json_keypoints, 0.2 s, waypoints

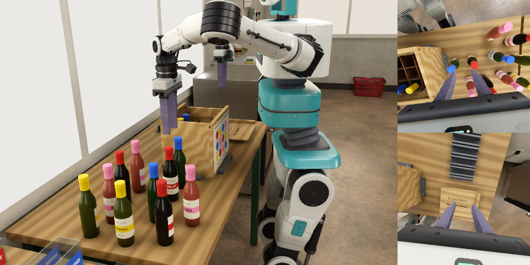R 267 -453 242, 0 0 -100, -26 -97 0, 50. L 441 178 237, 0 -1 -100, 26 97 -1, 49. Base. Camera 284 1287 614, 6 -94 -34, -100 -5 -3
{"right": {"points": [267.2, -453.6, 361.9, 276.3, -419.4, 242.0, 258.3, -486.7, 241.7]}, "left": {"points": [441.4, 178.7, 356.8, 450.2, 211.1, 236.5, 432.2, 144.2, 237.1]}, "base": [0.0, 0.0, 0.000]}

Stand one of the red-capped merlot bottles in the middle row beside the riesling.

{"right": {"points": [267.3, -453.3, 361.6, 276.3, -419.3, 241.7, 258.3, -486.6, 241.5]}, "left": {"points": [444.2, 214.0, 343.8, 452.6, 247.3, 223.7, 434.7, 180.5, 223.9]}}
